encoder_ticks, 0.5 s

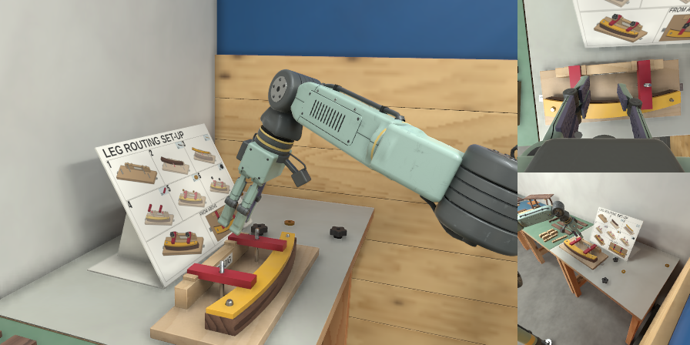R joints -57 100 73 112 -91 -84 -36, 754 -30 150, 38 -12 -92, -35 -94 -2, 46. Torso joints 618. Base. Camera 655 761 424, 8 -97 -23, -100 -9 2
1397,3188,2874,3319,1009,1095,1633,46,618,0,0,2048

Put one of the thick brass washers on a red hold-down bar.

1541,3213,2903,3365,1052,1114,1526,46,618,0,0,2048
